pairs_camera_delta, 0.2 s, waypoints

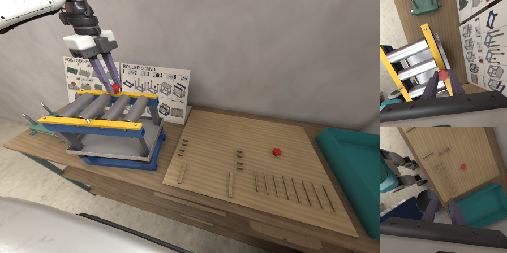R 411 41 223, 0 70 71, 78 -44 44, 35. L -289 -151 481, 0 70 71, 33 -67 67, 32. Base. Head 15 45. Camera 531, 0 -70 -71

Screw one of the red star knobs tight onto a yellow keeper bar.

R: position x=+1 y=+1 z=-1 rotation rx=+0.2 ry=+0.1 rz=+0.5 | L: position x=+0 y=+0 z=-1 rotation rx=+0.1 ry=+34.8 rz=+35.8 grip=-10 | base forward=+0 left=+0 turn_left=+0.0 | head pan=-0.5 tilt=+0.1
